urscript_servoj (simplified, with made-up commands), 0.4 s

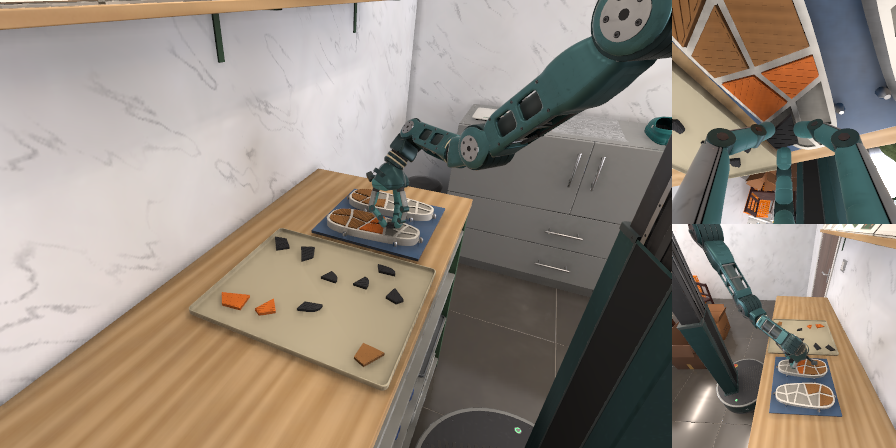R joints 62 37 49 40 -88 114, 360 -353 65, -10 30 -95, -99 -15 6, 28, tips 0 -21 152, 19 11 152, -20 11 152. Torso joints 779. Base. Camera 416 602 622, 9 -85 -51, -99 -11 1
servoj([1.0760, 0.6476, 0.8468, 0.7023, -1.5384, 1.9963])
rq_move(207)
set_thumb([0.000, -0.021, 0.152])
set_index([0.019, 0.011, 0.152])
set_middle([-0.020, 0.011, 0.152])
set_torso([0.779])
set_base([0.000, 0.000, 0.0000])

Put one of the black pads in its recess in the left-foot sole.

servoj([1.0723, 0.6693, 0.7732, 0.6999, -1.4932, 1.9728])
rq_move(231)
set_thumb([0.000, -0.019, 0.151])
set_index([0.018, 0.010, 0.151])
set_middle([-0.018, 0.009, 0.151])
set_base([0.000, 0.000, -0.0002])
